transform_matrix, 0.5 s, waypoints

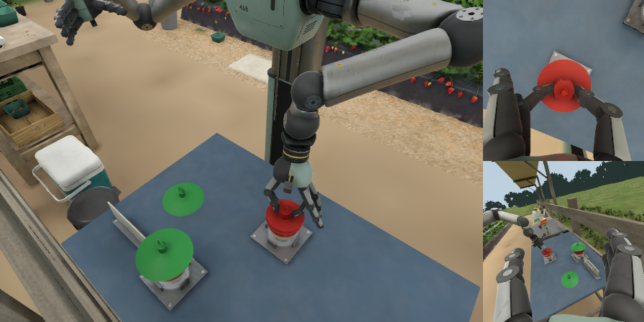R 560 -173 462, 29 95 -7, 94 -30 -14, 126, tips 0 -75 145, 23 74 147, 0 74 147, -23 74 147. L 481 400 122, 28 14 -95, 38 -92 -3, 26, tips 0 23 144, 23 -88 141, 0 -20 146, -23 -78 145. Camera 871 627 748, -50 -49 -72, -68 73 -2
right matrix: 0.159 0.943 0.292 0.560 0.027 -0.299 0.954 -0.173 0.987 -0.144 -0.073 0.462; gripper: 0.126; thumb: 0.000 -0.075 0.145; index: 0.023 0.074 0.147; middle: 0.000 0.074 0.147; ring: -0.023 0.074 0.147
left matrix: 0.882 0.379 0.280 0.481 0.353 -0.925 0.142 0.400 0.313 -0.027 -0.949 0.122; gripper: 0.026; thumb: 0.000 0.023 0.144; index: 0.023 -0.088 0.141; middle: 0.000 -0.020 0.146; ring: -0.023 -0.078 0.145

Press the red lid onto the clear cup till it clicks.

right matrix: 0.159 0.943 0.292 0.560 0.026 -0.299 0.954 -0.173 0.987 -0.144 -0.072 0.462
left matrix: 0.882 0.380 0.280 0.480 0.353 -0.925 0.142 0.400 0.313 -0.026 -0.949 0.110; gripper: 0.011; thumb: 0.000 0.008 0.139; index: 0.023 -0.089 0.140; middle: 0.000 0.003 0.137
